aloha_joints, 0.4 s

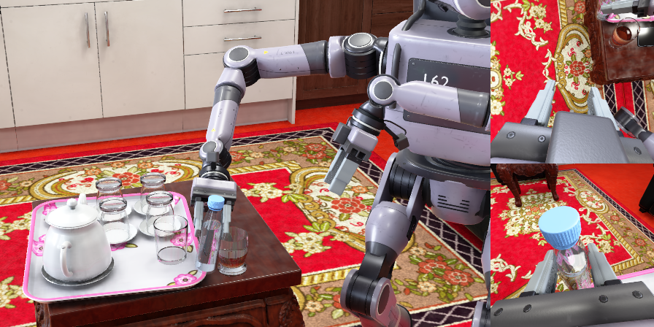R joints 66 74 -96 90 12 8 -123, 554 -395 147, 81 39 -44, 50 -85 16, 47. L joints 92 -8 -84 73 -107 74 -160, 473 -157 275, 34 -32 -89, -87 -47 -16, 52. Torso joints 190. Camera 1750 272 908, -82 -40 -41, -44 90 1
[1.599, -0.141, -1.468, 1.282, -1.873, 1.297, -2.798, 0.55, 1.155, 1.299, -1.671, 1.566, 0.204, 0.141, -2.145, 0.50, 0.190]

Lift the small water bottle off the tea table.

[1.600, -0.141, -1.468, 1.283, -1.873, 1.297, -2.797, 0.55, 0.944, 1.275, -1.432, 1.802, 0.124, -0.068, -2.296, 0.45, 0.190]
